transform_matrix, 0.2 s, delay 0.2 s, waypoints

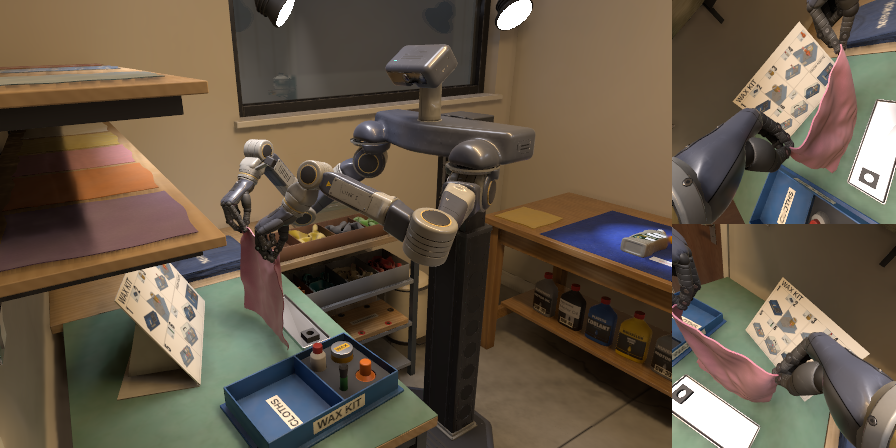R 522 -226 1096, -4 26 -97, 99 14 0, 0, tips 15 42 125, 25 47 125, 5 48 126, -10 43 56, -22 42 51. L 529 0 1096, 0 0 -100, -80 60 0, 0, tips 15 -48 121, 23 -55 126, 6 -52 125, -10 -43 56, -22 -42 51. Base. Camera 955 988 1576, -49 -80 -35, -85 53 -3
right matrix: -0.135 0.990 -0.037 0.522 0.957 0.140 0.255 -0.226 0.258 -0.001 -0.966 1.096; gripper: 0.000; thumb: 0.015 0.042 0.125; index: 0.025 0.047 0.125; middle: 0.005 0.048 0.126; ring: -0.010 0.043 0.056; little: -0.022 0.042 0.051
left matrix: -0.597 -0.803 0.001 0.529 -0.803 0.597 0.002 0.000 -0.002 0.000 -1.000 1.096; gripper: 0.000; thumb: 0.015 -0.048 0.121; index: 0.023 -0.055 0.126; middle: 0.006 -0.052 0.125; ring: -0.010 -0.043 0.056; little: -0.022 -0.042 0.051
base: 0.000 0.000 0.000

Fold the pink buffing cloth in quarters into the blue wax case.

right matrix: -0.124 0.992 -0.029 0.523 0.956 0.127 0.263 -0.226 0.265 0.005 -0.964 1.096; thumb: 0.018 0.068 0.113; index: 0.019 0.035 0.119; middle: 0.005 0.035 0.118; ring: -0.011 0.042 0.056; little: -0.021 0.041 0.051
left gripper: 0.001; thumb: 0.018 -0.065 0.114; index: 0.021 -0.041 0.120; middle: 0.005 -0.041 0.118; ring: -0.010 -0.043 0.057
base: 0.000 0.000 0.001
